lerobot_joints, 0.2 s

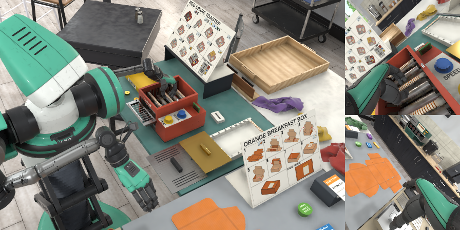R joints 110 16 -79 97 -108 85 -119, 482 87 371, 0 0 -100, 94 34 0, 96, tips 15 -12 123, 21 106 124, 4 106 125, -13 107 122, -28 104 102. L joints -58 -12 88 132 51 -68 26, -73 591 143, 0 -1 -100, -5 -100 1, 21, tips 15 -29 124, 24 -65 126, 6 -65 125, -10 -40 66, -22 -39 59. Torso joints 253. Base. Camera 1061 -251 1320, -58 45 -68, 58 81 4
{"right_j1.pos": 109.7, "right_j2.pos": 16.2, "right_j3.pos": -78.6, "right_j4.pos": 96.5, "right_j5.pos": -108.1, "right_j6.pos": 85.4, "right_j7.pos": -118.9, "right_grip.pos": 100, "right_thumb_x.pos": 15.0, "right_thumb_y.pos": -12.0, "right_thumb_z.pos": 123.1, "right_index_x.pos": 21.1, "right_index_y.pos": 105.6, "right_index_z.pos": 124.2, "right_middle_x.pos": 4.0, "right_middle_y.pos": 106.3, "right_middle_z.pos": 125.3, "right_ring_x.pos": -12.5, "right_ring_y.pos": 106.7, "right_ring_z.pos": 121.6, "right_little_x.pos": -28.1, "right_little_y.pos": 104.4, "right_little_z.pos": 102.2, "left_j1.pos": -58.0, "left_j2.pos": -11.9, "left_j3.pos": 88.5, "left_j4.pos": 131.6, "left_j5.pos": 51.2, "left_j6.pos": -68.1, "left_j7.pos": 26.3, "left_grip.pos": 22, "left_thumb_x.pos": 14.6, "left_thumb_y.pos": -28.9, "left_thumb_z.pos": 124.2, "left_index_x.pos": 23.6, "left_index_y.pos": -65.2, "left_index_z.pos": 125.7, "left_middle_x.pos": 6.2, "left_middle_y.pos": -64.5, "left_middle_z.pos": 125.5, "left_ring_x.pos": -9.8, "left_ring_y.pos": -40.2, "left_ring_z.pos": 65.8, "left_little_x.pos": -21.6, "left_little_y.pos": -39.3, "left_little_z.pos": 59.3, "t1.pos": 253.5, "forward.pos": 0.0, "left.pos": 0.0, "turn_left.pos": 0.0}

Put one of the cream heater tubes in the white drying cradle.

{"right_j1.pos": 109.7, "right_j2.pos": 16.2, "right_j3.pos": -78.7, "right_j4.pos": 96.5, "right_j5.pos": -108.2, "right_j6.pos": 85.4, "right_j7.pos": -118.9, "right_grip.pos": 100, "right_thumb_x.pos": 14.9, "right_thumb_y.pos": -12.0, "right_thumb_z.pos": 123.1, "right_index_x.pos": 21.1, "right_index_y.pos": 105.6, "right_index_z.pos": 124.3, "right_middle_x.pos": 3.9, "right_middle_y.pos": 106.3, "right_middle_z.pos": 125.3, "right_ring_x.pos": -12.6, "right_ring_y.pos": 106.7, "right_ring_z.pos": 121.6, "right_little_x.pos": -28.2, "right_little_y.pos": 104.3, "right_little_z.pos": 102.2, "left_j1.pos": -55.9, "left_j2.pos": -12.0, "left_j3.pos": 88.7, "left_j4.pos": 131.4, "left_j5.pos": 49.8, "left_j6.pos": -68.9, "left_j7.pos": 25.3, "left_grip.pos": 22, "left_thumb_x.pos": 14.6, "left_thumb_y.pos": -28.6, "left_thumb_z.pos": 124.3, "left_index_x.pos": 23.6, "left_index_y.pos": -65.1, "left_index_z.pos": 125.7, "left_middle_x.pos": 6.2, "left_middle_y.pos": -64.5, "left_middle_z.pos": 125.5, "left_ring_x.pos": -10.0, "left_ring_y.pos": -40.2, "left_ring_z.pos": 65.6, "left_little_x.pos": -21.4, "left_little_y.pos": -39.3, "left_little_z.pos": 59.3, "t1.pos": 253.3, "forward.pos": 0.0, "left.pos": 0.0, "turn_left.pos": 0.0}
